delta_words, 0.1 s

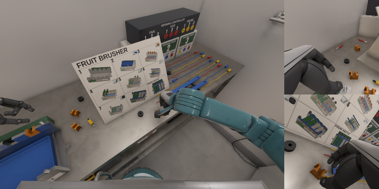R 105 450 270, 0 100 -2, -10 2 99, 36, tips 15 21 124, 21 72 125, 4 73 126. L -425 362 192, 55 82 15, 26 0 -97, 17, tips 15 -24 124, 16 -69 126, 6 -44 71. Base. Head 0 52. Camera 1359, 0 78 62, 100 0 0

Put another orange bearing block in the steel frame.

R left 6 down 3 away 4 tipaway 2 cw 4 open 1t500500500 L right 24 down 9 away 54 tipnear 2 cw 12 tipleft 10t500500500i500500500m500500501 B500500500
